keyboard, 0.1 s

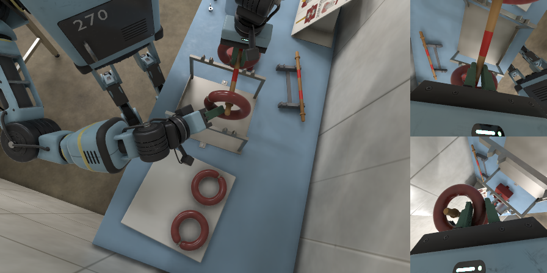R 52 578 266, 72 41 56, -56 82 12, 29. L 113 528 400, -1 100 0, -98 -1 22, 13. Base. Camera 851, 4 95 32, 100 -4 0

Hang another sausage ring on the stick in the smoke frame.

R> d4 f1 w16 x7 L> x13
